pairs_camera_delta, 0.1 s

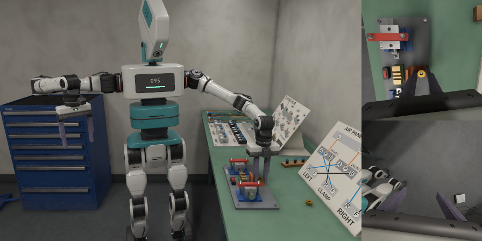R -442 94 1069, 1 96 29, -78 19 -60, 100. L 352 257 1091, 2 96 29, 99 -5 10, 31. Base. Camera 602, -2 -96 -29

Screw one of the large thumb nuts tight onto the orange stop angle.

R: position x=+0 y=+0 z=+0 | L: position x=+0 y=+0 z=+0 rotation rx=-0.3 ry=-26.7 rz=-8.2
